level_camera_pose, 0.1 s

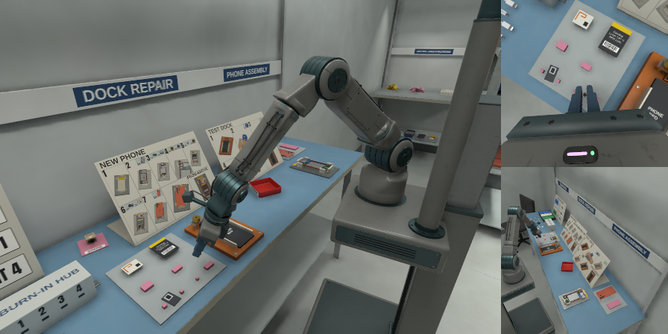R -154 528 605, -46 89 1, 3 0 100, 8. Camera 614, -1 42 91, 100 1 0
R461632401454589501503500600008

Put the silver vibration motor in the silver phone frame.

R465631416457590506513500599000
